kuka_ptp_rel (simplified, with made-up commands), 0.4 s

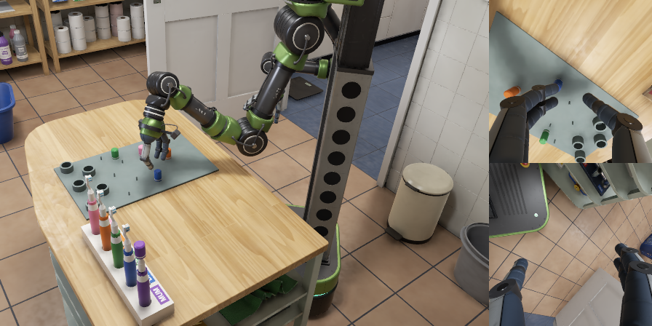R joints -1 -48 138 0 -109 0, 184 -220 760, 36 0 -93, 93 0 36, 126, tips 0 -75 146, 12 74 147, -12 74 147. L joints 23 13 121 -29 -106 -145, 461 435 936, -2 -4 -100, 28 96 -4, 36, tips 0 27 145, 12 -26 146, -12 -26 147. Torso joints 566. Base. Camera 103 1579 1806, 6 -80 -59, -99 -12 6

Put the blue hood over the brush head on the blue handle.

L: PTP_REL {A1 -3.04, A2 -2.67, A3 -1.26, A4 -0.34, A5 2.43, A6 3.72}
